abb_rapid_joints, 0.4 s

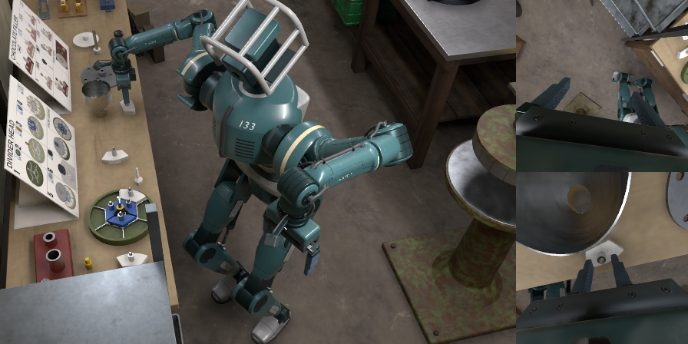R joints 92 137 -103 112 -96 80 7, 98 -597 62, 0 0 -100, -52 -85 0, 33. L joints 2 134 9 89 135 -100 6, 354 434 414, 0 0 -100, 0 -100 0, 110. Torso joints 382. Base. Camera 929 871 1426, -50 -47 -73, -72 69 4
T_ROB_R: MoveAbsJ [91.9,136.7,-102.9,111.5,-95.7,79.8,7.1], vmax, fine, tool0;
T_ROB_R: g_MoveTo 33.0;
T_ROB_L: MoveAbsJ [2.4,134.2,9.4,88.7,134.7,-100.0,5.6], vmax, fine, tool0;
T_ROB_L: g_MoveTo 110.0;
Set_torso [382.0];
Set_base [0.0,0.0,0.0];

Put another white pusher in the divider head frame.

T_ROB_R: MoveAbsJ [94.0,136.1,-107.4,110.5,-98.1,77.4,7.2], vmax, fine, tool0;
T_ROB_L: MoveAbsJ [2.5,134.1,9.2,88.9,134.6,-99.8,5.7], vmax, fine, tool0;
Set_torso [383.5];
